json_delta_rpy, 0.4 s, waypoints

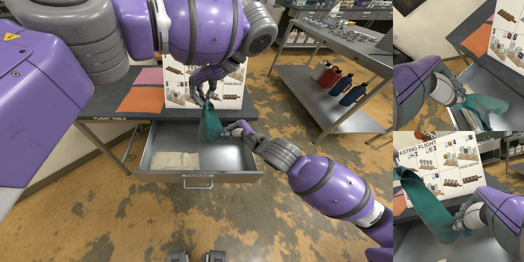R 488 -109 924, 32 69 -65, 93 -36 8, 0, tips 14 42 126, 22 51 126, 3 50 126, -13 47 122. L 522 -23 1062, 3 -3 -100, -23 -97 2, 0, tips 15 -36 125, 22 -49 125, 3 -47 126, -12 -47 122. Base. Head 0 50. Camera 155 0 1331, 64 0 -77, 0 -100 0

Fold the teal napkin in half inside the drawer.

{"right": {"position": {"x": 2.2, "y": -28.2, "z": 11.6}, "rotation": {"roll": -8.9, "pitch": 2.9, "yaw": 3.4}, "thumb": {"thumb_x": 1.9, "thumb_y": 15.4, "thumb_z": -5.6}, "index": {"index_x": -0.9, "index_y": -9.0, "index_z": -3.7}, "middle": {"middle_x": 0.5, "middle_y": -4.7, "middle_z": -2.4}, "ring": {"ring_x": 0.0, "ring_y": -0.1, "ring_z": 0.0}}, "left": {"position": {"x": -1.0, "y": -1.0, "z": -10.6}, "rotation": {"roll": -3.6, "pitch": 0.6, "yaw": 4.6}, "thumb": {"thumb_x": 0.9, "thumb_y": -13.9, "thumb_z": -4.5}, "index": {"index_x": -1.4, "index_y": 7.7, "index_z": -2.9}, "middle": {"middle_x": 1.2, "middle_y": 3.5, "middle_z": -2.0}, "ring": {"ring_x": 0.0, "ring_y": -0.7, "ring_z": 0.0}}, "base": {"forward": 0.0, "left": -0.3, "turn_left": 0.0}}
